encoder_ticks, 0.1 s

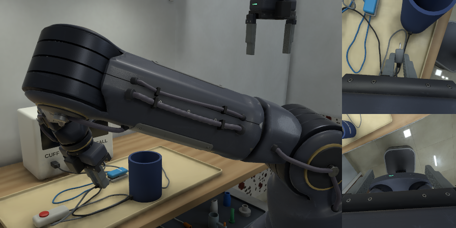R joints -44 22 -2 79 -14 93 43, 378 -13 397, 0 0 -100, 0 -100 0, 110. L joints 75 50 62 89 -42 58 -70, 466 413 82, 20 -38 -90, -87 -49 1, 17. Torso joints 526. Base. Camera -247 575 447, 86 -43 -26, -44 -90 1
1543,2293,2024,2944,1890,3110,2539,110,2899,2616,2749,3059,1574,2707,1256,17,526,0,0,2048

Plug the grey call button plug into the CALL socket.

1543,2293,2024,2945,1890,3111,2539,110,2818,2609,2690,3025,1567,2627,1428,0,526,0,0,2048
